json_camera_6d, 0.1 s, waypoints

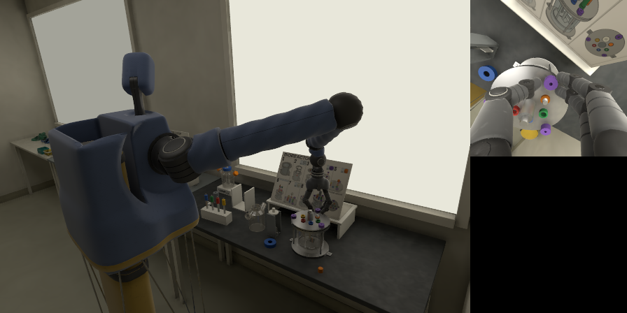R 412 263 1521, 7 94 32, 99 -3 -12, 26, tips 0 -25 177, 15 24 178, -15 23 178. Base. Camera 954, -6 -94 -33
{"arm": {"position": [0.412, 0.263, 1.521], "rotation": [0.107, -0.330, 0.938, 0.992, -0.032, -0.124], "gripper": 0.026, "thumb": [0.000, -0.025, 0.177], "index": [0.015, 0.024, 0.178], "middle": [-0.015, 0.023, 0.178]}, "base": [0.000, 0.000, 0.000]}

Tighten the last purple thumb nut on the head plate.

{"arm": {"position": [0.412, 0.262, 1.522], "rotation": [0.117, -0.329, 0.937, 0.991, -0.025, -0.133], "gripper": 0.017, "thumb": [0.000, -0.020, 0.177], "index": [0.015, 0.020, 0.178], "middle": [-0.015, 0.018, 0.178]}, "base": [0.000, 0.000, 0.000]}
